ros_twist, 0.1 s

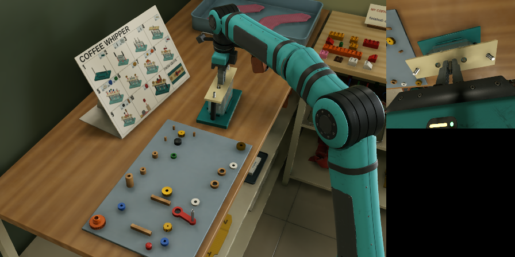R 477 -688 124, 0 0 -100, -22 -97 0, 9. Camera 458 527 980, 7 -74 -67, -100 -10 1

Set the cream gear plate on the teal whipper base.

twist: {linear: {x: -0.005, y: 0.001, z: -0.012}, angular: {x: 0.00, y: 0.00, z: 0.00}}
gripper: {position: 0.000}
